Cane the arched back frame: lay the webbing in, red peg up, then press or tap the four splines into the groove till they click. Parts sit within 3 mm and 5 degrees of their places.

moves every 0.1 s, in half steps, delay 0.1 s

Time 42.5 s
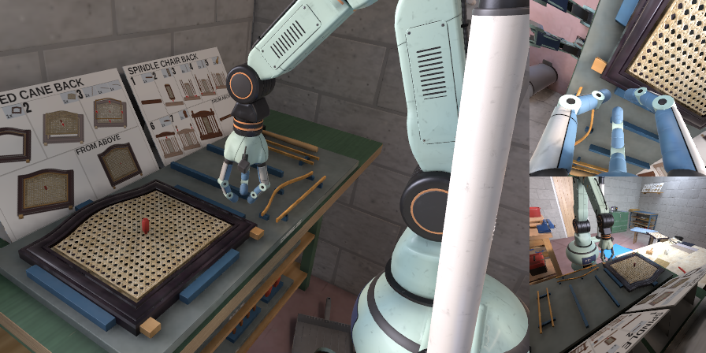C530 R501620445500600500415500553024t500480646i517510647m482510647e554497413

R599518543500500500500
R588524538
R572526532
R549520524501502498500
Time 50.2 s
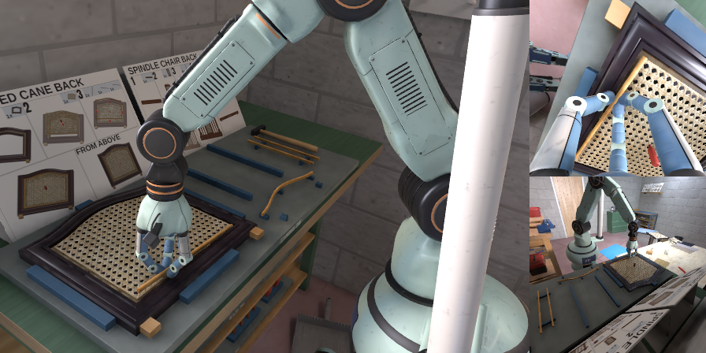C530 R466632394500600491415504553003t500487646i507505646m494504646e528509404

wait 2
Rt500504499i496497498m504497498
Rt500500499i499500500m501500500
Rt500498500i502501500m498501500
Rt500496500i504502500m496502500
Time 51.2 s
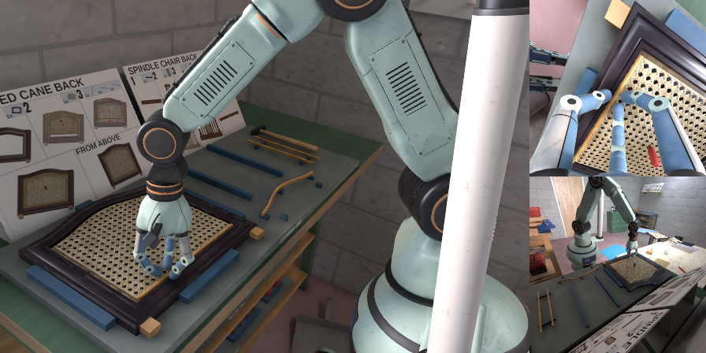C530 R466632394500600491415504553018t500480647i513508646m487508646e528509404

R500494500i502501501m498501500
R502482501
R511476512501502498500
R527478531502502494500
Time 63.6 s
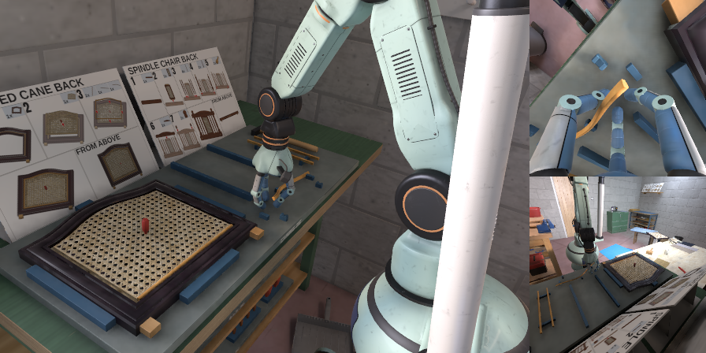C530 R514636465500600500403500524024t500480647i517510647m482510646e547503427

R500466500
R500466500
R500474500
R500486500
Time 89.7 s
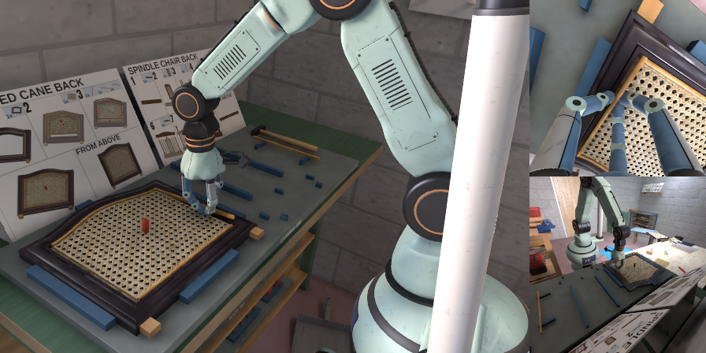C530 R478632445511599499447505415006t500486646i508505645m493505646e530510421

Rt500497500i506503501m494503501
Ri502501501
hold
R500496500
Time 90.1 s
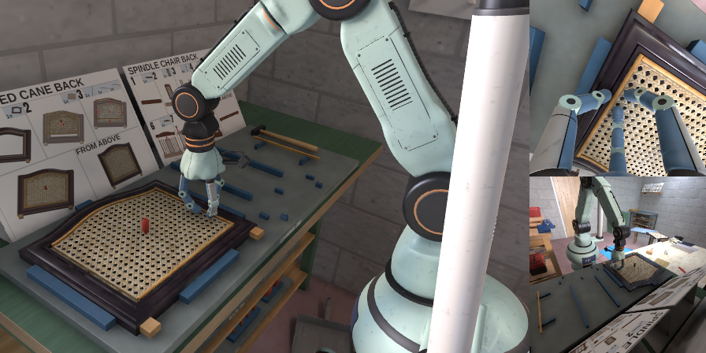C530 R478632445511599499447505415022t500481646i517510647m484509646e530510421

R500488500
R493480507502500501500
R481476521507500505500
R472480530510500507500
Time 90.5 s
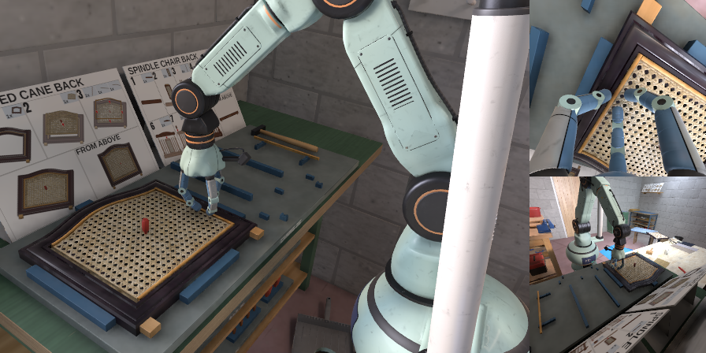C530 R478629446510599499447505415023t500481646i517510647m483510647e531510421

R470490533510498507500
R472498530511498505500
R481500521508500503500
R490500510503500502500
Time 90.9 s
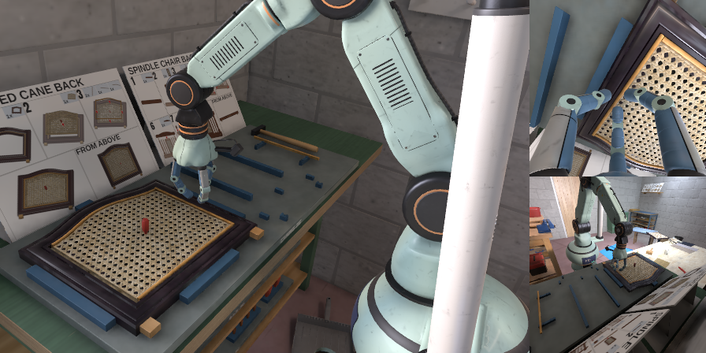C530 R472626452506600507447509415023t500481646i517510647m483510647e531510421

hold
R500500500
hold
hold
hold
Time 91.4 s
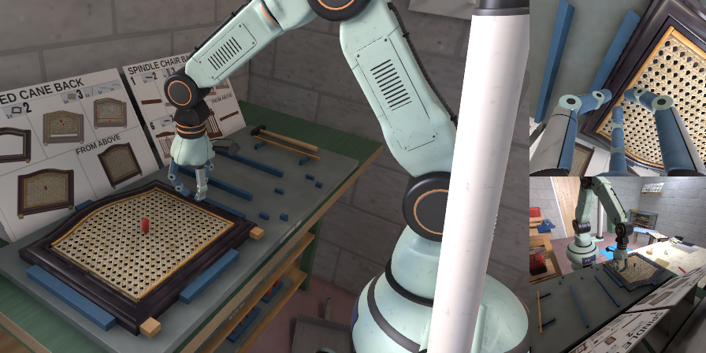C530 R471626454505600508447510416023t500481646i517510647m483510647e530511422

R500510500502500501500
R500520500
R500522500
R500520500
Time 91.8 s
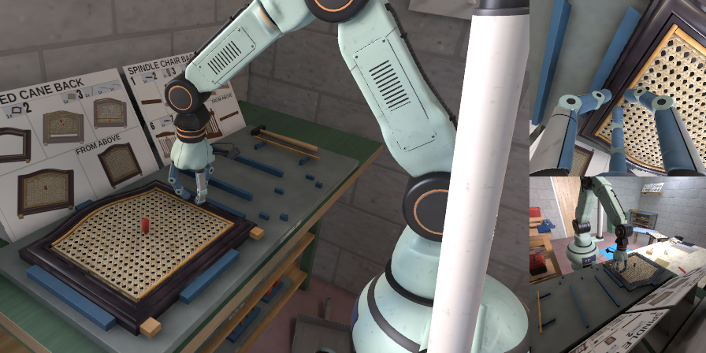C530 R471629454505599509447510416023t500481646i517510647m483510647e529511422

R500520500
R500518500502502501500
R501522503
R501524503m500501501
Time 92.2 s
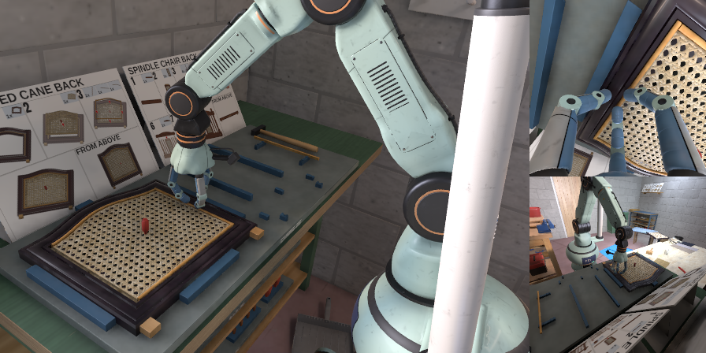C530 R470631453504599509447510416022t500481646i517509646m483509646e528512422

R502524504i499501501
Ri499502502
Rm500502502
Ri498503502
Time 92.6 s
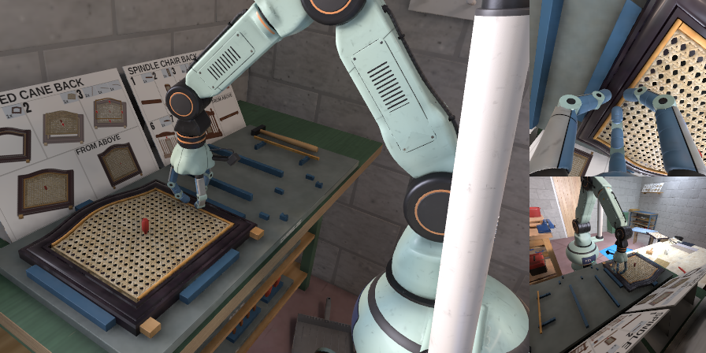C530 R470632453503600509446509416022t500481646i517508645m483508645e528512422

Rm500503502
Ri498503503
hold
Ri498504503m500503503
R502522504t500499500i499504503m500504503
R502510504i499505503
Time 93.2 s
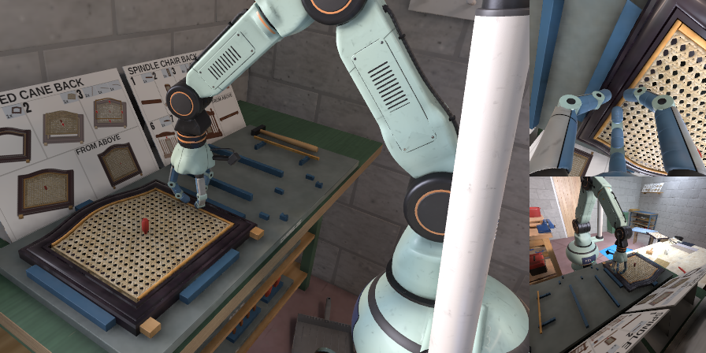C530 R470631454503600509446509416022t500481646i517509646m483509646e528512422

R506498509m499504502
R523482530501500498500
R542470553498500499500m499500500
R558476571497500501500i501498499m500498499
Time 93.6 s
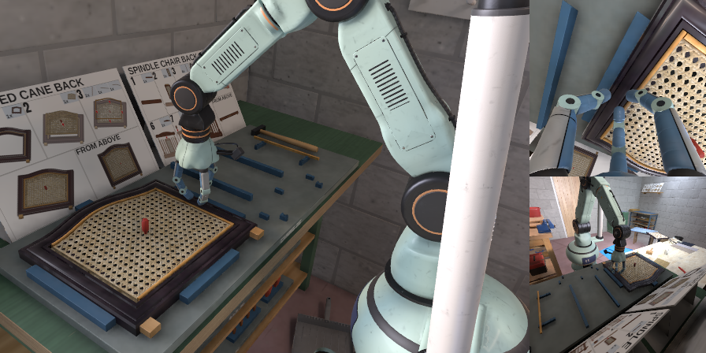C530 R474629458504600509447510416025t500480646i516513649m483512648e530511423

R564490580i501497498
R566496584499500502500i501497498
R566498584499500502500m500499499
R569500583497500501500
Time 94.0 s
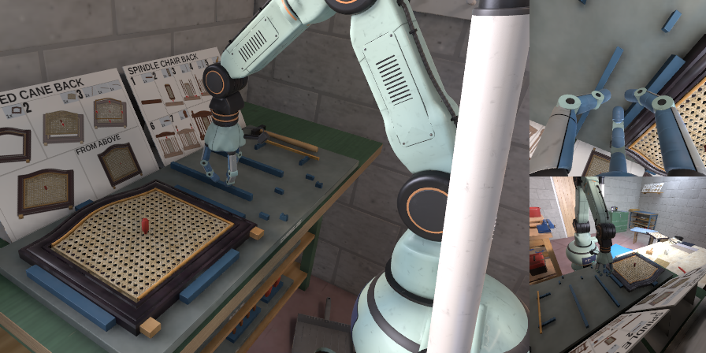C530 R488626475503600507447507416024t500480646i517510647m483510647e537508428

R569502583
R568500585500500500500
R566500584499500502500
R566500584
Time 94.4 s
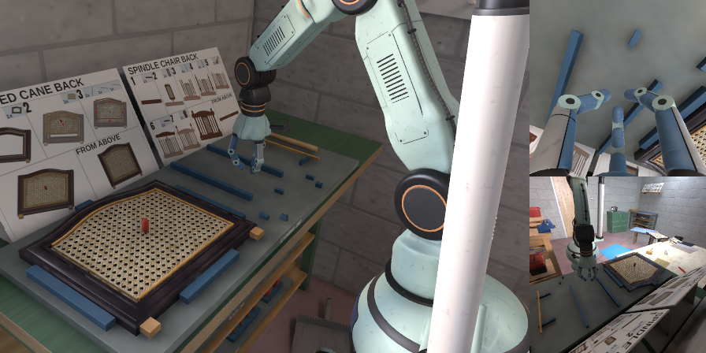C530 R503626493502600505447505416023t500480646i517510647m483510647e542509435

R566500584498500499500
R566500584498500499500
R567502582499500502500
R567502582499500502500
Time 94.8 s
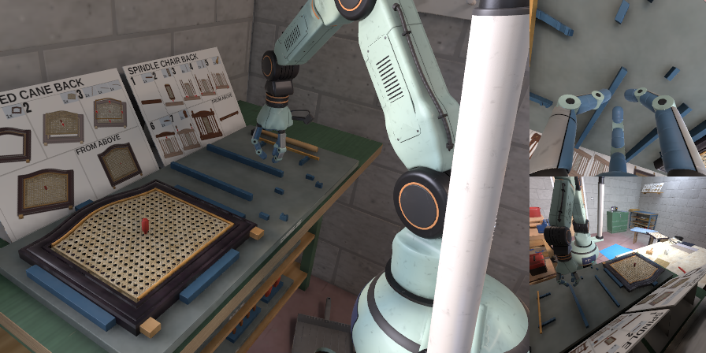C530 R518626511501600503447503415023t500480646i517510647m483510647e546512444

R566500584
R566502584498500499500
R566504581497500501500
R558504574
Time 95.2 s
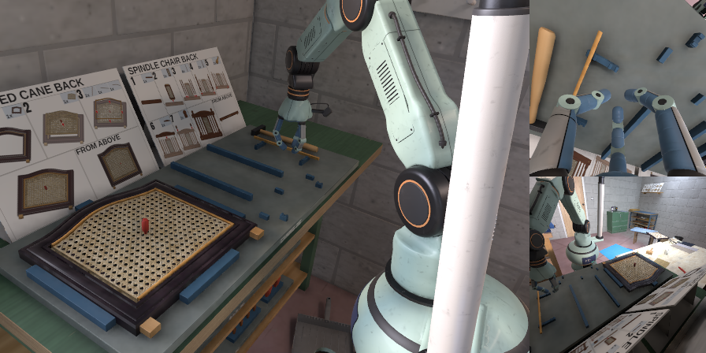C530 R533626529501600501447501415023t500480646i517510647m483510647e551518455

R550504561
R532504541500500500500
R519504525
R509502511
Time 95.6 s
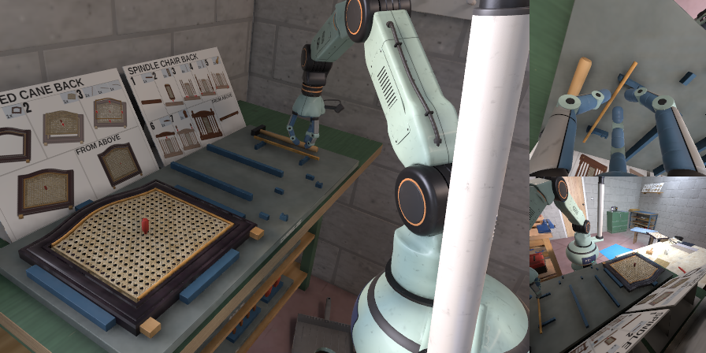C530 R542627540500600500447500415023t500480646i517510647m483510647e556525464

R503500502
hold
hold
hold
R489508498
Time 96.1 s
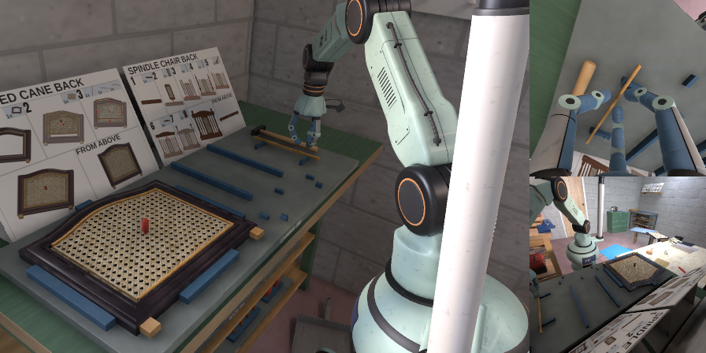C530 R543627541500600500447500415023t500480646i517510647m483510647e557526465

R479518495
R478528497
R484530499
R491528499
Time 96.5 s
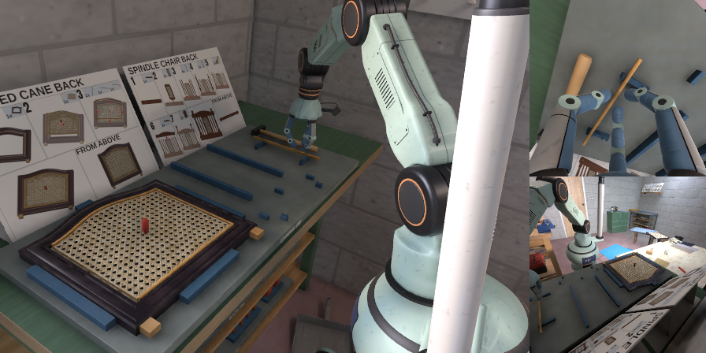C530 R540631541500600500447500415023t500480646i517510647m483510647e555527466

R498524499
R500514500
hold
hold
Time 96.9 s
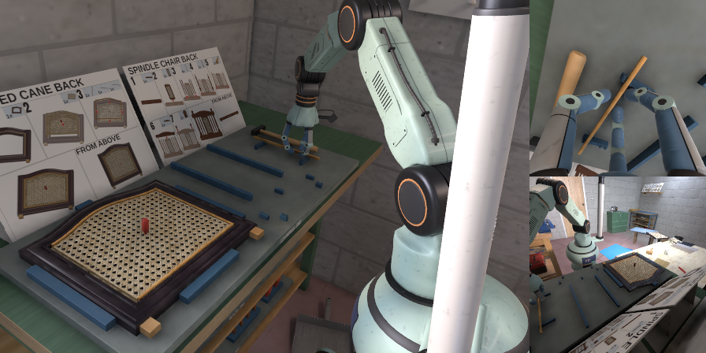C530 R539636541500600500447500415023t500480646i517510647m483510647e554529467

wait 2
Rt500504500i496497500m504497500
hold
Rt500504500i496497500m504497500
Rt500504500i495498500m505498500
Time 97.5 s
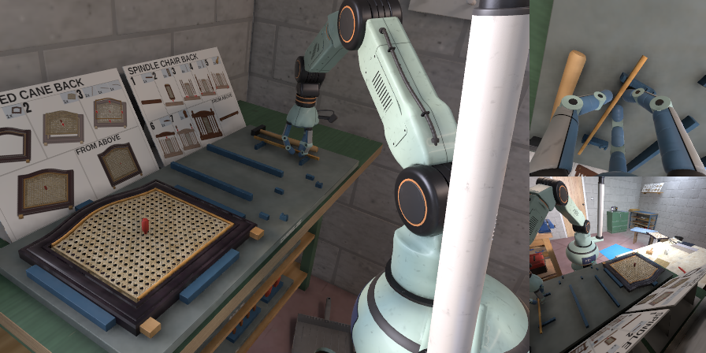C530 R539636541500600500447500415016t500483646i514508647m486508647e554529467

Rt500504500i495498500m505498500
Rt500504500i495498500m505498500
Rt500499500i495497500m505497500
Rt500499500i500499500m505496500
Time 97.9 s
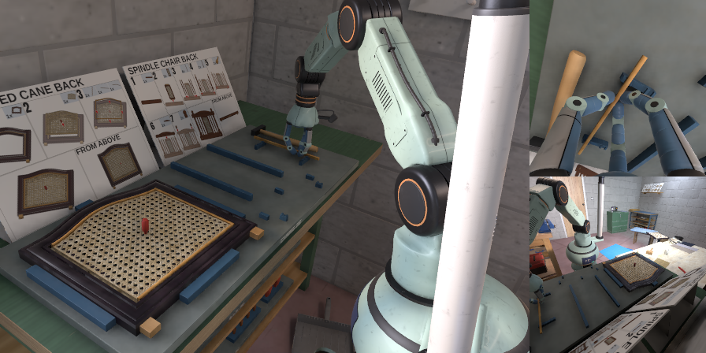C530 R539636541500600500447500415008t500486647i509506647m491506647e554529467

Rt500502500i498498499m502498499
Rt500506498i495496496m505496496
Rt500509496i490494494m508494493
Rt500509496i490494494m509494494
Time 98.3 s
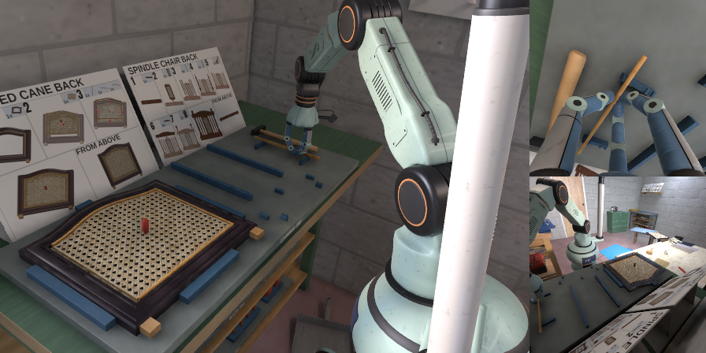C530 R539636541500600500447500415004t500486647i507505646m494504647e554529467

R500496500t500509496
R500488500i492495495
R500478500
R500470500
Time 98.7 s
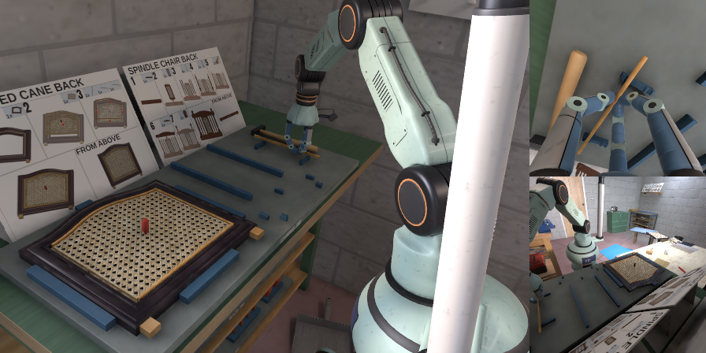C530 R539634541500600500447500415003t500487647i506505646m494504646e554529467

R500470500
R500478500
R500488500
R500496500
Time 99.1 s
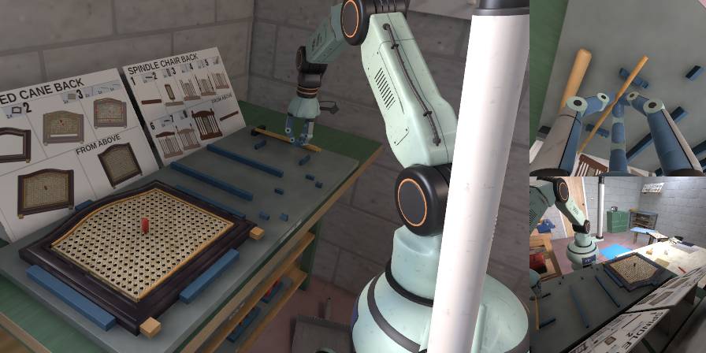C530 R539628541500600500447500415003t500487647i506505646m494504646e555526465

hold
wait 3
R493492488
R484482474
R471472451
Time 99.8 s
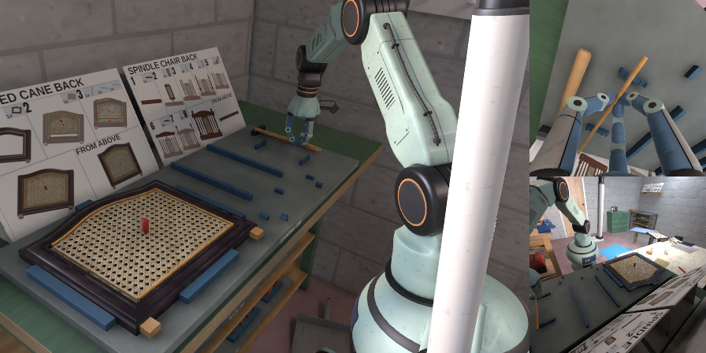C530 R538628540500600500447500415003t500487647i506505646m494504646e555525464

R458464430
R448468413499500497500
R444478408
R442488404
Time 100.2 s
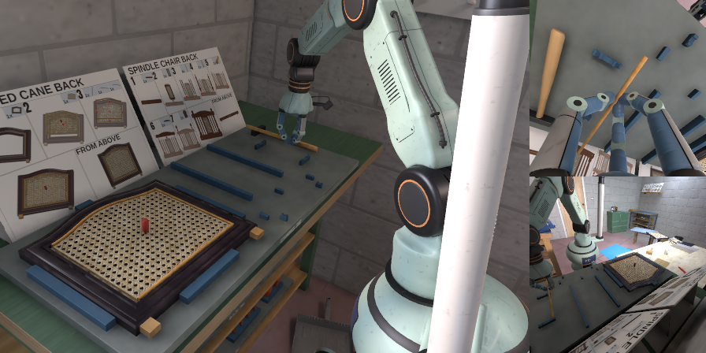C530 R529621526501600501447501415003t500487647i506505646m494505646e552516453

R443496406498500499500
R443500406
R440500403498500499500i493494496m507494496
R442500404498500499500
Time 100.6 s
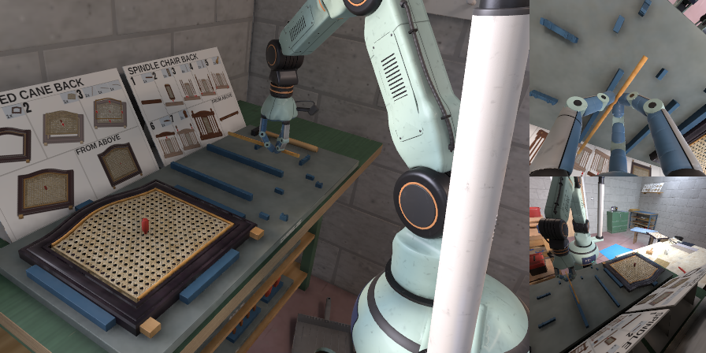C530 R517620505502600501447502415003t500487647i506505646m494505646e548509441

R443500406498498499500
R443500406497500498500
R442500404
R440498403498500499500
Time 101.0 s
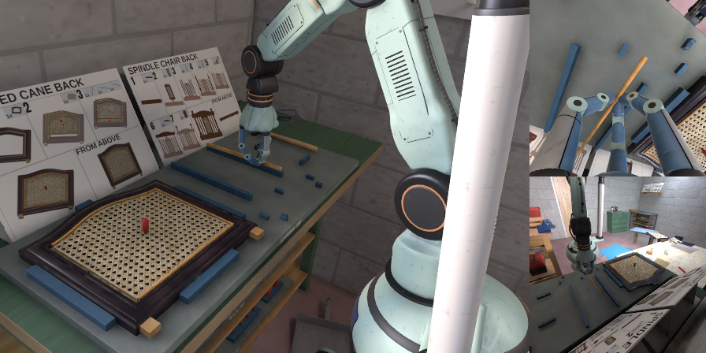C530 R504620485503600500447502415003t500487647i506505646m494504647e545505431

R443500403
R442500404498498499500
R442500407498500499500
R442500407498500499500
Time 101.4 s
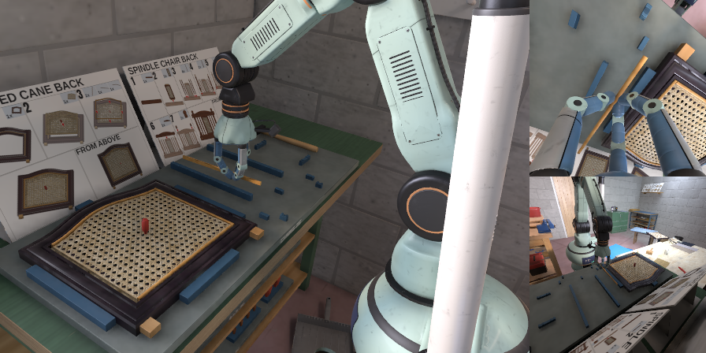C530 R491620464505600500447503415003t500487647i506505646m494504647e543504423

R442500404498500499500
R442500404
R442500407498500499500
R442500404
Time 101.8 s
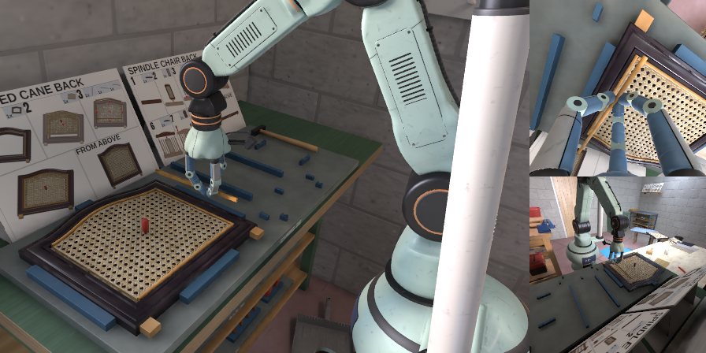C530 R478620443506600500447504415003t500487647i506505646m494504647e538505417

R442502404498500499500
R442500404
R440500403498500499500
R441502406
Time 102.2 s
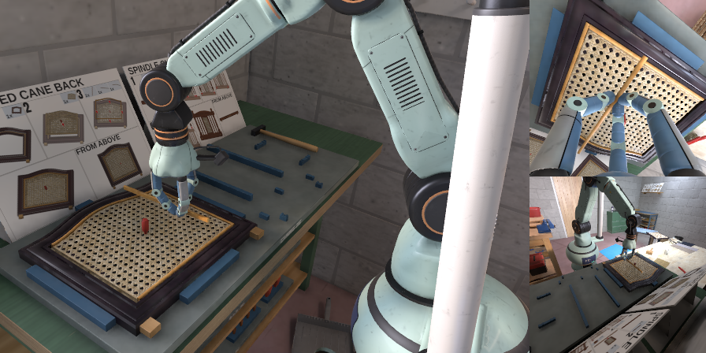C530 R465620422507600500447504415003t500487647i506505646m494504647e531508411

R442508407498498499500
R443514406
R444518408498500499500
R450522417
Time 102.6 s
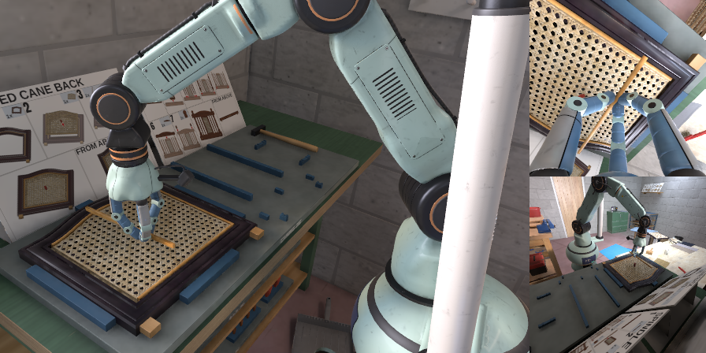C530 R452621402509600500448505415003t500487647i506505646m494504647e521514404

R459524433t499509496m507494495
R471520454
R483514472
R492506487500500500500
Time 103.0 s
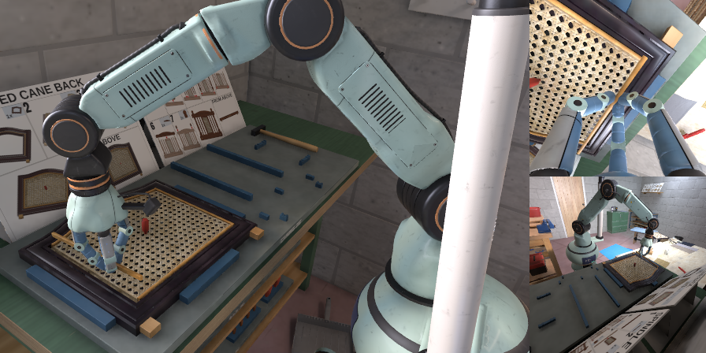C530 R443626387510600500448505415003t500487647i506505646m494504646e512522398

hold
hold
hold
hold
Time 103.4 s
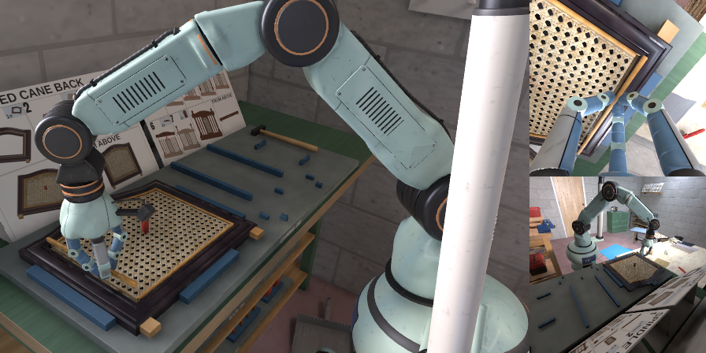C530 R441626385510600500448505415003t500487647i506505646m494504646e511523397

R500510500
R501518498497500501500
R501522498
R500522500
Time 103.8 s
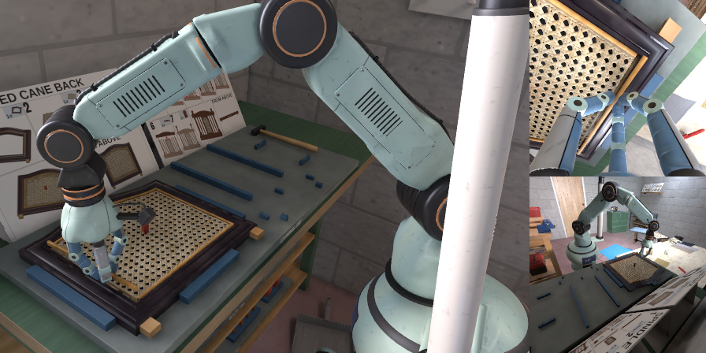C530 R442629385509600499448504415003t500487647i506505646m494504646e511524397

R499514502
R495504504
hold
hold
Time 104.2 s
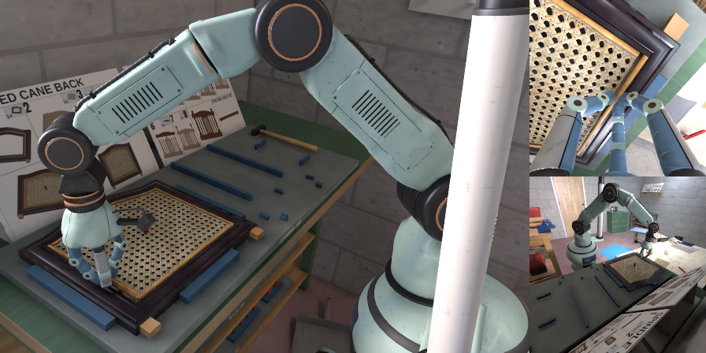C530 R441631385510600499448504415003t500487647i507505646m494504646e509525397

hold
Rt500505498i496497498m503497498
Rt500501500i499500500m501500500
Rt500498500i502501500m498501500
Rt500496500i504502500m496502500
Rt500492499i508504499m491504499
Ri508504500m491504500
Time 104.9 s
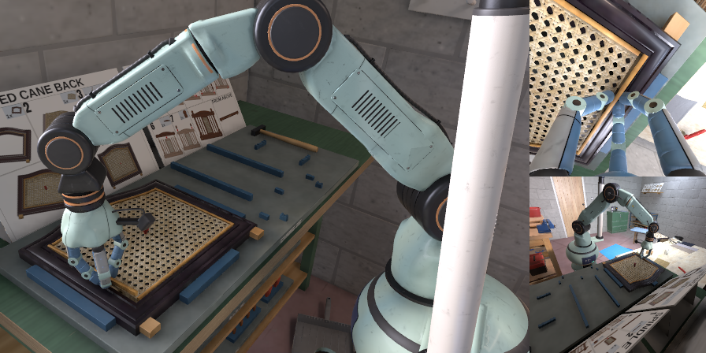C530 R441631385509600499448504415008t500484647i508506647m492506646e509525397

Rt500498499
Rt500502500
R499492502i501500500
R498478503
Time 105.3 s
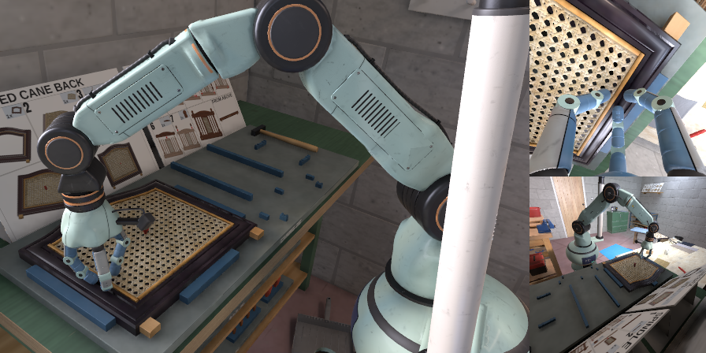C530 R441631385509600499448504415022t500480646i516510647m484510646e509525397

R487474515504500501500
R469480535513500506500
R465490541514502507500
R472496530510502507500
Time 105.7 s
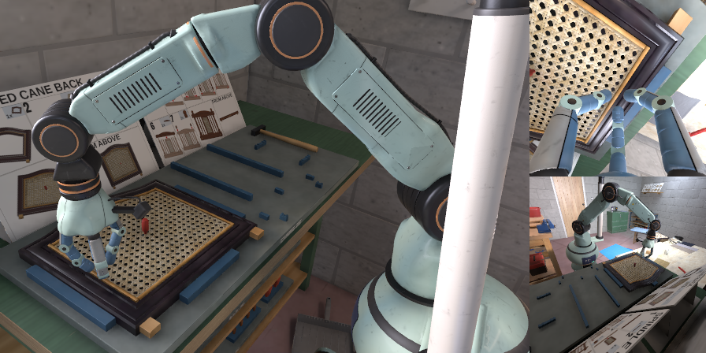C530 R438627390508600503448506415022t500481646i516510646m484510647e510525398

R483498518507500505500
R493500507
hold
hold
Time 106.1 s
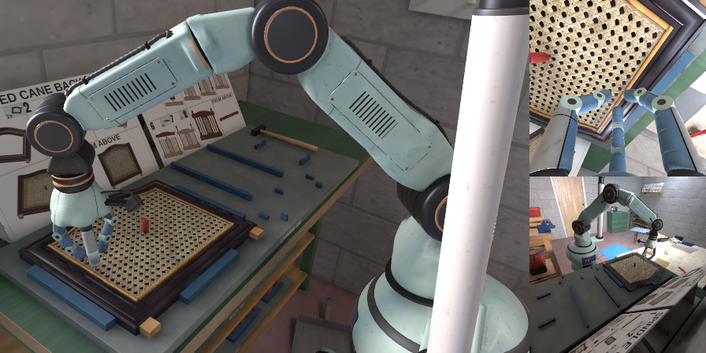C530 R434626394505600508447509416022t500481646i516510646m484510647e508526398

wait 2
R500510500
R501520498
R501524498
R500524500502500501500
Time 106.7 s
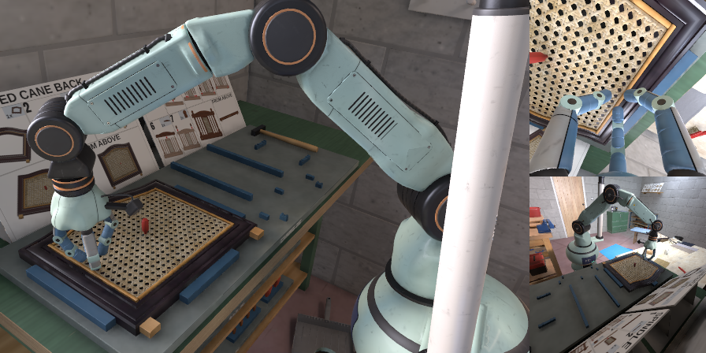C530 R434628394505600508447509416022t500481646i516510646m484510647e508527398

R500520500
R500518500
R502522501
R502524504
